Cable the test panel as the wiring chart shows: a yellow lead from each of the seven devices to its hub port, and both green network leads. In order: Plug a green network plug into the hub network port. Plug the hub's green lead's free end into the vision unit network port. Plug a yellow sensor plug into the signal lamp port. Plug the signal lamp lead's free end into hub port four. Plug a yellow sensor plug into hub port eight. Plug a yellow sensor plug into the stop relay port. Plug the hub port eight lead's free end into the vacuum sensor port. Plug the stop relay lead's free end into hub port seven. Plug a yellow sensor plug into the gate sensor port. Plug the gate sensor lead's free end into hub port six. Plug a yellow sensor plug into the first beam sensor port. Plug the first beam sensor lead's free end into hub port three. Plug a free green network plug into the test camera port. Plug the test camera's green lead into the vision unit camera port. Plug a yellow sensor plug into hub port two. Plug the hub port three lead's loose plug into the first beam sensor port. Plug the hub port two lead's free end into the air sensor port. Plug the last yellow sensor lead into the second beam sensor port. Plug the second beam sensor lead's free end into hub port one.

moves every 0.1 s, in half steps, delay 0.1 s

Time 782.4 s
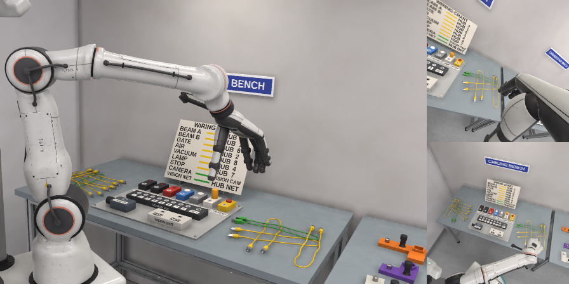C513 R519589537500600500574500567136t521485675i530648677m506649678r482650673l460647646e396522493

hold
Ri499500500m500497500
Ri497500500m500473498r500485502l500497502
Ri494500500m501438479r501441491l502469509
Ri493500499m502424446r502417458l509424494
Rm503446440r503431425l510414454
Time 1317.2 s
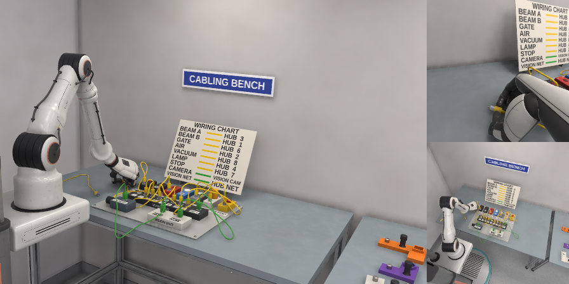C513 R402672734479586548592500540002t526548654i526582656m509562605r486557594l470556584e375529636

Ri501495498m500500495r500500496l501501496
Rm500500495r500500496l501501496
Ri501495498r500500496
Rm500500496r500501496l500501497
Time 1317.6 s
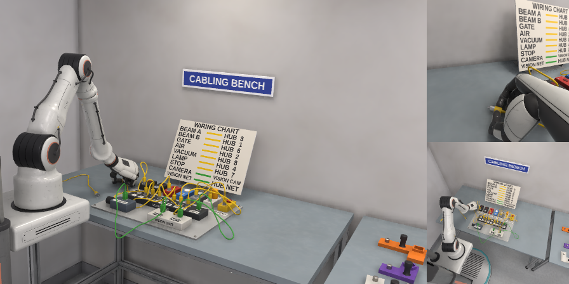C513 R402672734479586547592500540001t526549654i526581656m509561598r486557588l470557579e375529636

Rt500506498i501494498m500500496r500501496l500501497
R501502496t500513495i502488494m500501497r499501497l500501497
R501498496t502521490i504481489m500501498r499502498l500501498
R499488496t502522489i504480488m500502498r499502498l500501498
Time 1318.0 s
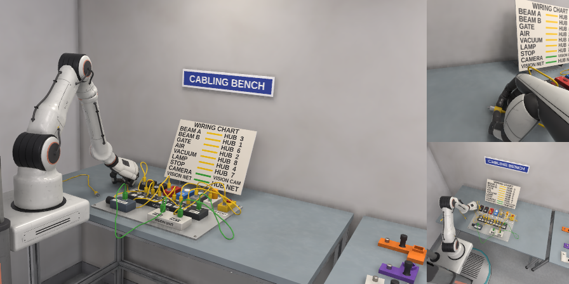C513 R402672734479586547592500540000t526549654i526580656m509561593r486558583l470558575e375529636

R497476493t502521490m500501497r500502498l500501498
R495456493500498498500t501517493i503484492m500501497r500501497l500501498
R495442491498498498500t501513495i502488494m500501496r500501497l500501497
R498432488493498495500t501512495i502489495r499502497l500501498
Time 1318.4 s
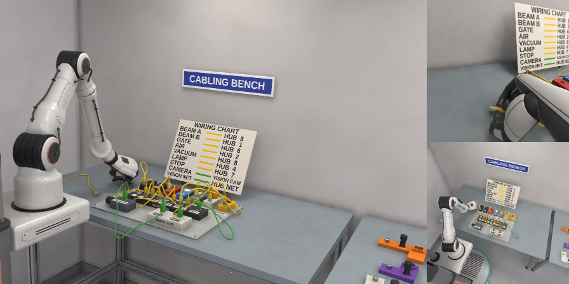C513 R402667733480586547592500540000t525551654i526580656m509563590r486560581l469559573e374526633

R500430484489498494500t502514493i503486492m500501499r499502499
R500430486487498492500t503517492i504484491l500500501
R502438484485496490500t503519490i504482489m500500501
R502446484483494489500t503521489i502480488l501499501
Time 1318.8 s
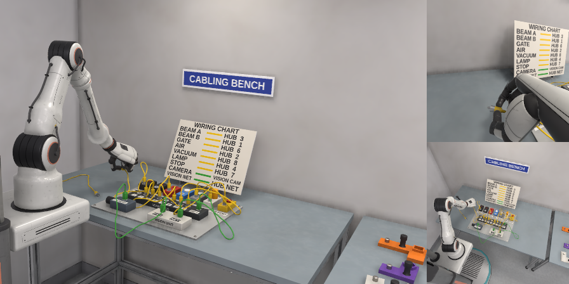C513 R402653730483589541591498541000t524551654i528580656m509564588r485561579l468560571e371518621

R504450484483496491500t503522488i501479487
R507446483481496489500
R509444479478494487500i504480488
R509442477476494484500
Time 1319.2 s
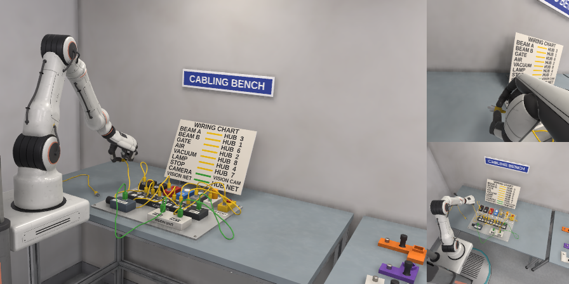C513 R403641726490595530590496544000t524551654i526580656m509564588r485561579l468560572e369513613

R514438476474494482500
R523430469469492479500
R534424463463492478500
R545426458463492478500
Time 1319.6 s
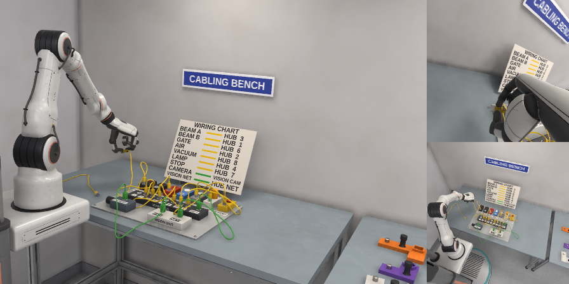C513 R407628720502599512587493549000t524551654i527580656m509564588r485561579l469560572e367510606

R555430456465492479500
R567434455465492479500
R571440454465492477500
R574442452467492477500
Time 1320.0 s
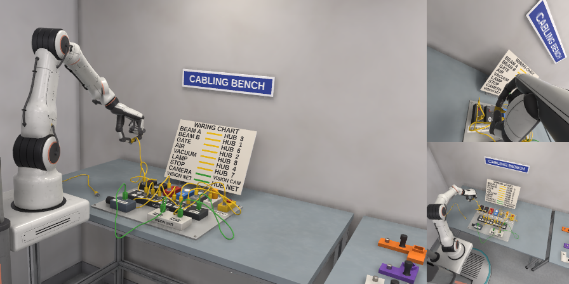C513 R419613709518598487583492555000t524551654i527580656m509564588r485561579l469560572e367509602

R576442451467494477500
R576442451467494477500t504522488
R574446448469494479500
R575454446473494480500
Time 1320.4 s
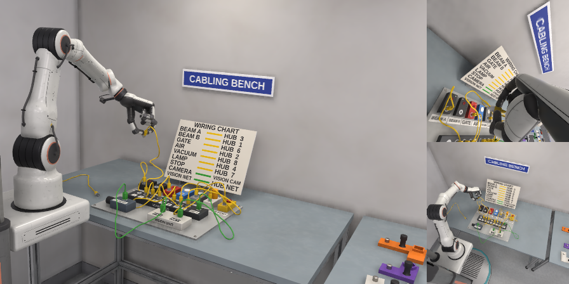C513 R436601698534588466579493561000t525551654i527580656m509564588r485561579l469560572e368509601

R575462442476494482500
R574472438478496485500
R574478436484498487500
R572486436487498490500
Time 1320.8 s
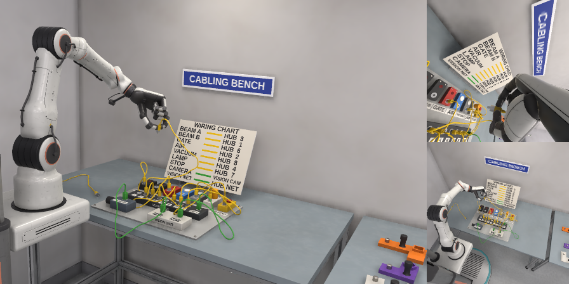C513 R452592685545576453575496566000t525551654i527580656m509564588r485561579l469560572e370508598

R570490434489498490500
R570490434489496490500
R570492434489496490500
R570494434491498491500
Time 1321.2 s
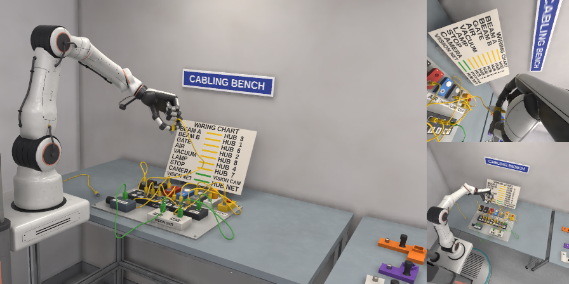C513 R468589671551568447574497567000t525551654i527580656m509564588r485561579l469560572e371507593

R570492436491498493500
R570492434489498492500
R570492436491496491500
R566494437491496491500
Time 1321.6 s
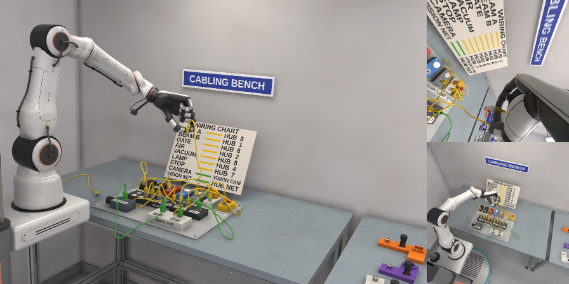C513 R484587657554561443573499568000t525551654i527580656m509564588r485561579l469560572e372506590

R559494444493498493500t505523488
R549494453493498493500
R537494465495498495500
R524496475497498495500
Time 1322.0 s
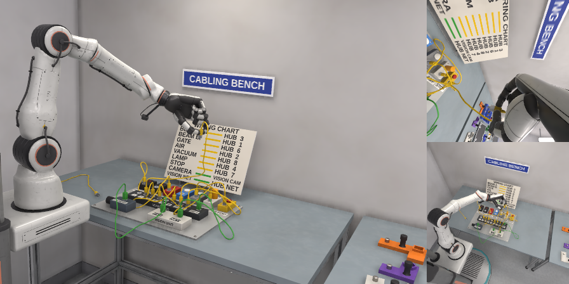C513 R497586645558555440572500569000t526551654i527580656m509564588r485561579l469560572e373506588

R514496486
R505498493t504521489i503481489
Rt504517492i502485492m500500499l500500499
Rt503513494i502489495m500501498r500501498l500501498
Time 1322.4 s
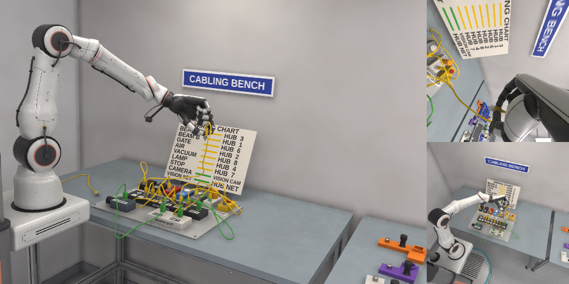C513 R501586641559553439571500570000t526551654i526580656m509564588r485561579l469560572e374506587

Rt502510495i502492496m500501499l500501499
Ri501491496r500500499l501500500
Rm500499501r500500501l501499501
hold
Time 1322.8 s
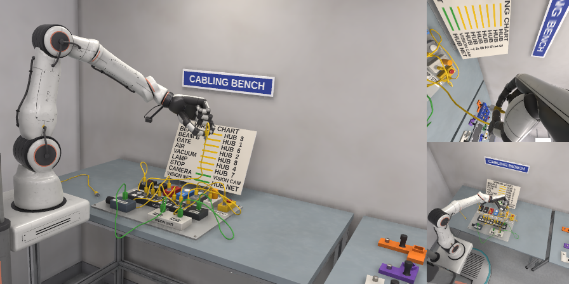C513 R501586641560553440571500570001t527551654i527581657m509565587r485562578l468560570e374506587

R498500500
hold
hold
hold
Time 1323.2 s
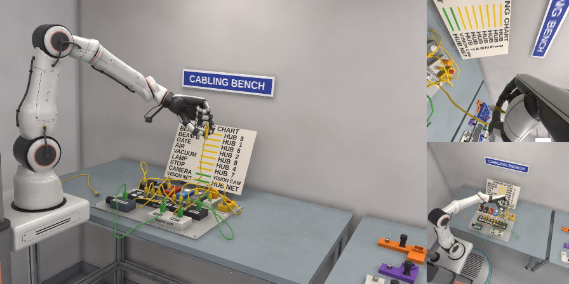C513 R501586641560553440571500570000t527551654i526581657m509564588r486562579l468560571e374506588

hold
hold
hold
hold
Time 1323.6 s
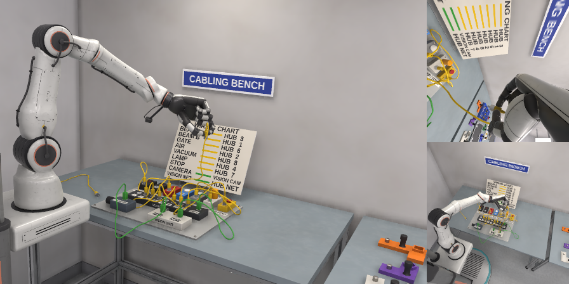C513 R501586641560553440571500570000t527551654i526581657m509564588r486562579l468560571e374506588

hold
R497506493t501509496i502490495m500500501l501500501
R496516489
R494532483
R493546477
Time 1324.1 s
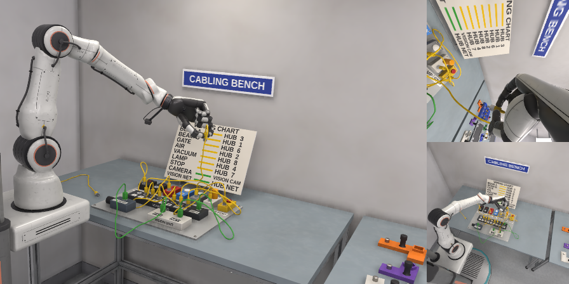C513 R500588640560553440571500570000t527551654i526581657m509564589r486562579l469560572e374506587

R493562469
R489572464t500511496i501489494r500499500
R486574470498498500500t501513494i502486492
R484572484t501515493i503484491
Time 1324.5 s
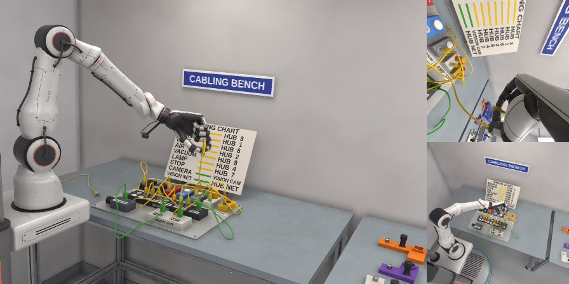C513 R498603634560553440571500570000t527551654i526580657m509564589r486561579l469560572e375507588

R483564506500496500500t502518491i504483489
R480552527500492498500t502520490i504481488
R476540551498490498500t502519490
R474532569498488500500t502516492i498484491r500501499
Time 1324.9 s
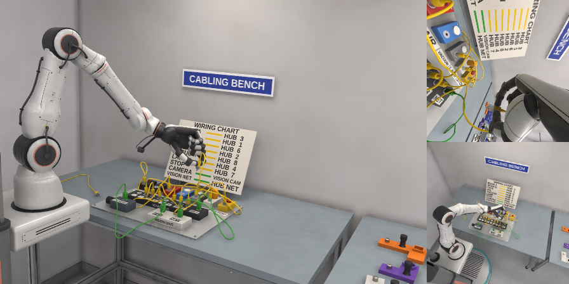C513 R495616637563552442568500573000t526551654i529580656m509564589r486561579l469559572e379508593

R474526581498488500500t503518491i501483490
R471526585498488498500t503520490i502481489
R471526585500488498500t503519490i502482489
R472528581500490500500t503520490
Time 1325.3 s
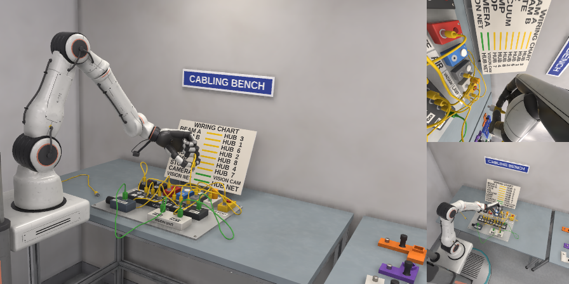C513 R489622655568550446562500579000t526551654i526580656m509564589r486562579l469559572e383511602

R471532575500494500500t503522488i504480487
R472536569500496500500t503520490i504482489
R475538559t502516492i503485491m500500499l500500499
R479540547t502515493i502485492
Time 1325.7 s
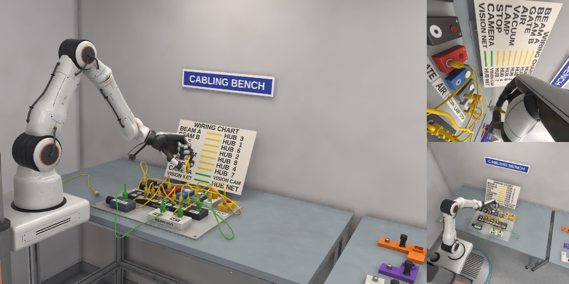C513 R483629672570549449559501581000t526551654i526580656m509564589r486562579l469559572e385516614

R483544534i503486492
R485548522t502510495i502490495m500501499r499500499
R490548511t502509496i502491496m500501500
R491546505m500500501l501500501
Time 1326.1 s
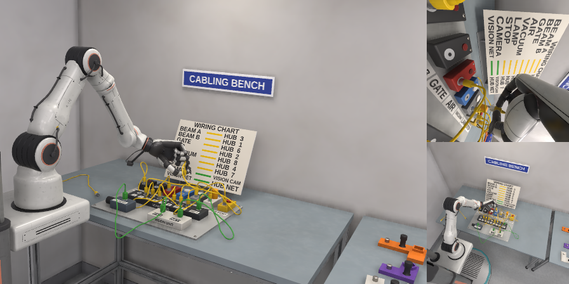C513 R480640679570550449559501581000t526551654i526580656m509565587r485562578l468559571e387523624

R494538501t501511495i502490494r500500501
R496528499t501510496
R498520500i501490495
R498514500502498500500
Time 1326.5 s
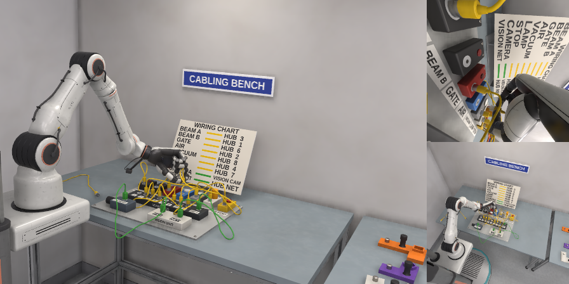C513 R479648680570550449559500581000t527550654i526580656m509564589r485562579l468559572e389527629

hold
hold
hold
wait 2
R501498496
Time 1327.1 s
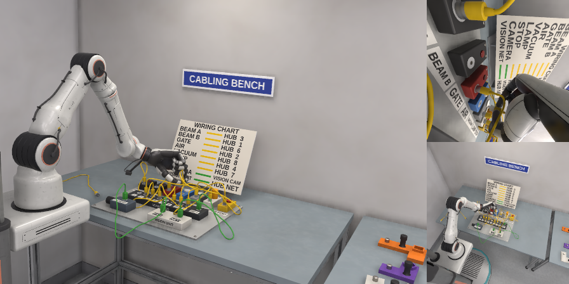C513 R479649680571550450558500582000t527550654i526580657m509564589r485562579l468559572e389528630

hold
R500498498
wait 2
R498502498498500500500
R498508500
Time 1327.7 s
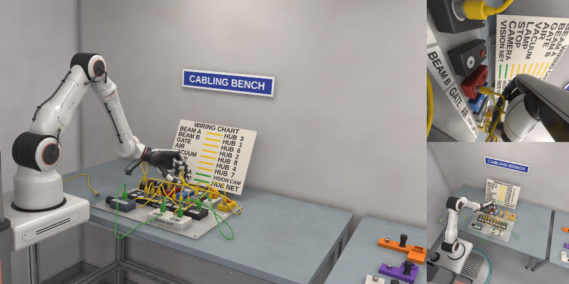C513 R479649680571550450558500582000t527550654i526580657m509564589r485562579l468559572e389528630

R498514502498500500500
R498518502496500499500
R498518500
R498514500498500502500t499511495i502489494
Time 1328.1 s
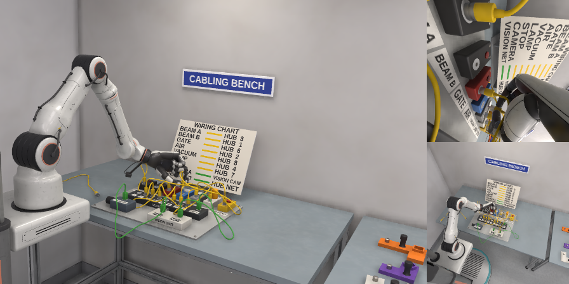C513 R478652680571549449558502581000t527550654i526580657m509564589r485562579l468559572e390530632

R498510498
R500508498
R500506498
R500506498
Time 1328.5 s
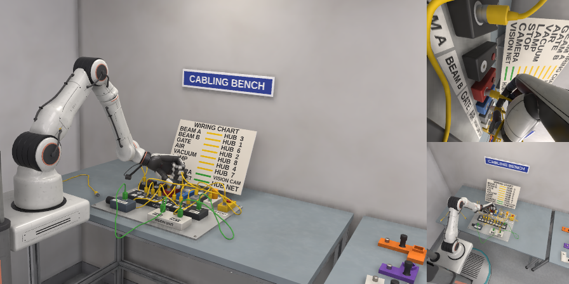C513 R478655680570548448558503581000t525551654i526580657m509564589r485562579l468559572e390532634

R500508498
R500510498
R499512496t502513494i503487493
R499512494t502515493i503485492
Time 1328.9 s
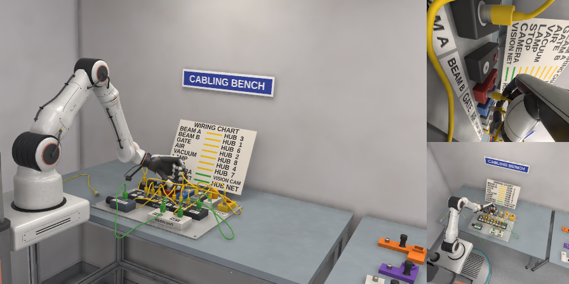C513 R478656681570549448558503581000t524551654i526580657m509564589r485562579l468559572e391533635

R499514494t503518492i503483491
R499516494t504520490i504481489
R499516494t505522489i505479487
R499516494t506523488i505478486
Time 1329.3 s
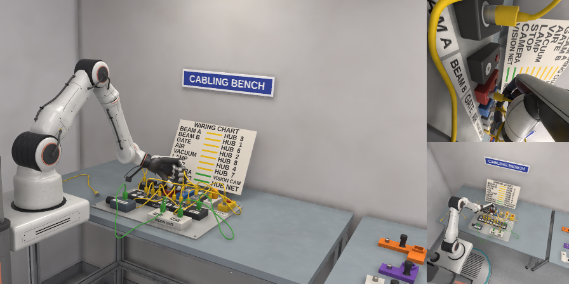C513 R478657681571548448558503582000t522551654i526580657m509564589r485562579l468559572e391534635

R501516494t506523488
hold
hold
hold
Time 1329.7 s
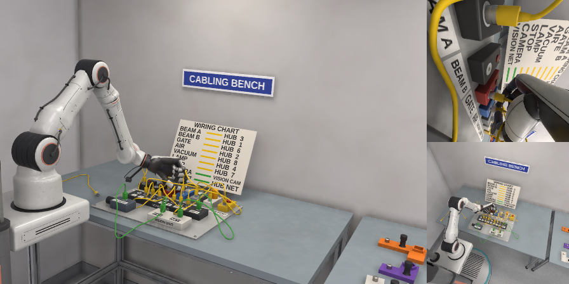C513 R478658681571549449558503582000t521551654i526580657m509564589r485562579l468559572e391534635

R499516492
hold
R498518490
R498518488
R498518488
R498514488
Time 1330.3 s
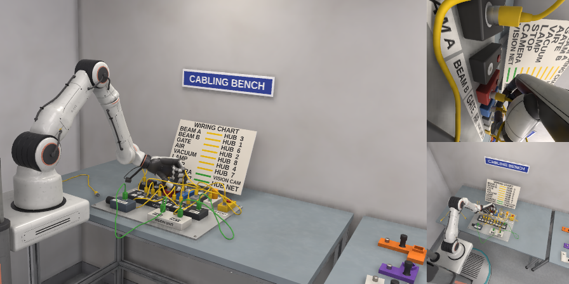C513 R478658681571549449558502582000t521552654i526580657m509564589r485562579l468559572e391534636

hold
hold
R499512490t505520490i504480488m500499502r500499501l501499501
Rt504508495i502492494m500498507r500500504l501498505
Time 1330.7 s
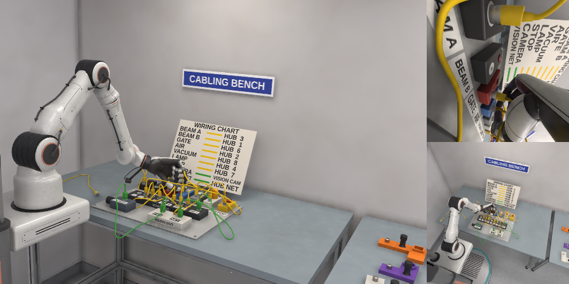C513 R478658681571549449558502582000t522552654i526580657m509564589r485562579l468559572e391534636

R499510492t503495501i499506499m500499508r501495508l501497509
R499508492t503490502i498511500m500498512r500498507l501498507
R499502494t502489503i498512501m500497507
R500496498t501491501i499508501m500498506r500500503l501500502
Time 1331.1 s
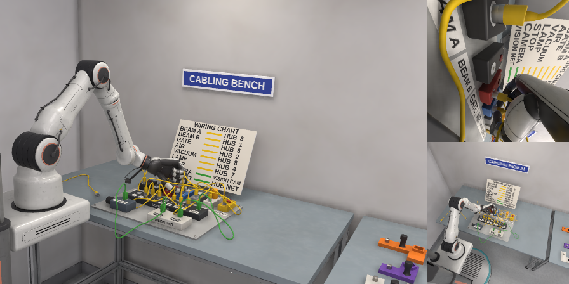C513 R478660680570549448558503581005t524548654i525586655m509562598r486558587l469556580e392535636

R498494502t500494500i499504501m499501503r500500503l501500502
R495492503i500499500m499502503r500500503l500500502
R491486505t500499500r500500503l500500502
R487480508l500500502
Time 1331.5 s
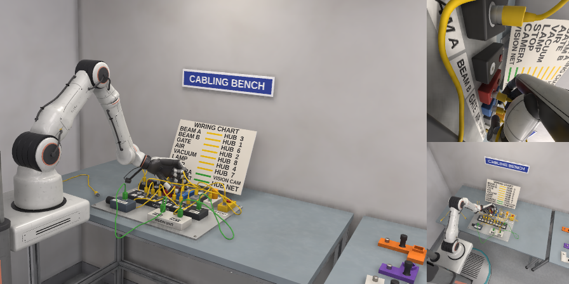C513 R478659680570549448558503581018t524538655i524594657m509561604r486558591l470556582e391534636

R484468510t500502500r500499502
R484456510t500503500l501499501
R487438508t500503500r500499501
R491426505
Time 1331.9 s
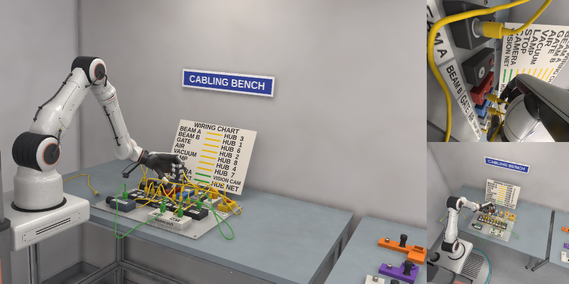C513 R475652683571549448558503582016t525539655i524593657m509561605r486557593l469556584e388530633

R493418503
R492416503
R480420509
R465428515
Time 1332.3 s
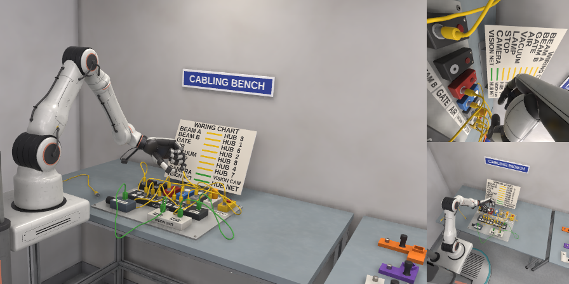C513 R473635684571549449557503582015t525541655i524593657m509561605r486557594l470555585e383522624

R444438526
R426448534
R418454536
R422460535
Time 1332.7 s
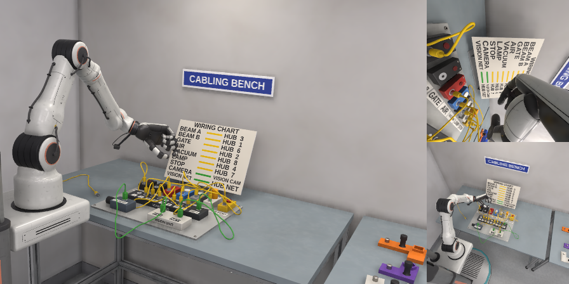C513 R462621690571549449557503582015t525541655i524593657m509561605r486557594l470555585e376517619

R440470525
R461480515
R483490506
hold
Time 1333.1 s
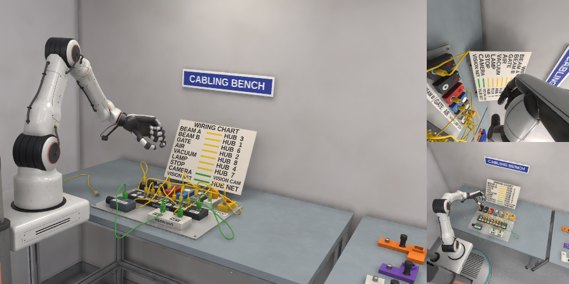C513 R448615696571548449558503582015t525541655i524593657m509561605r486557594l470555585e370516619

hold
hold
R502492502503500496500t500501500i500498500
R501482506507496491500t499500499i500498499
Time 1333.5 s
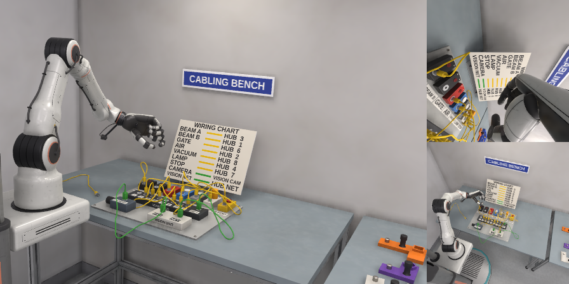C513 R448614696570548448558503581015t525541655i524593657m509561605r486557594l470555585e370516619

R502470512512494486500t500503498i501496498m500500497r500501497l500501497
R502462516515490480500t500500499i500499500m500500501r500501500l500501500
R500454524520486473500t500502500i500498500m500501500r500500499l500500499
R498446530525484469500t500500501i500500501m500501502r500500502l500500502
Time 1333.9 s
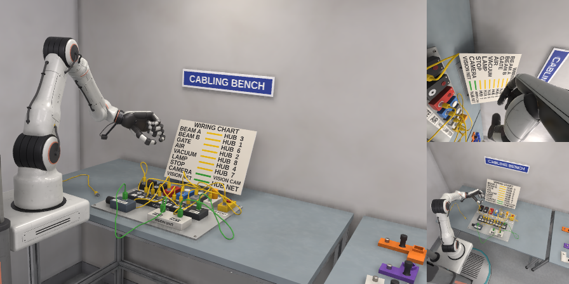C513 R449609700577545455554491584012t524543654i525590655m509561603r486558592l470556583e369515618

R495446534527480470500t500501500i500498499r500500501l501500500
R493448535529478470500t500500501i500500501m500500501l501500501
R489454535528476472500
R485462532526474474500t500499500
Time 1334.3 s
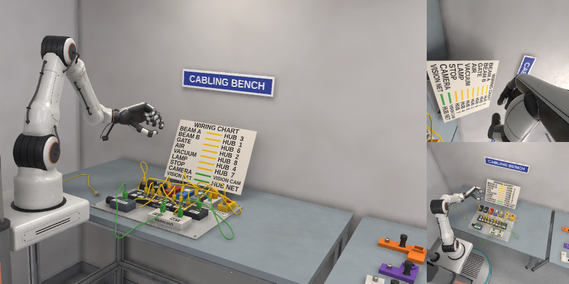C513 R448597708591533475537463585011t524543654i525590656m509562605r486557593l470556584e368515617

R481470532526472476500
R477476531526472476500i500500499
R475482531524470477500
R473488530523470479500
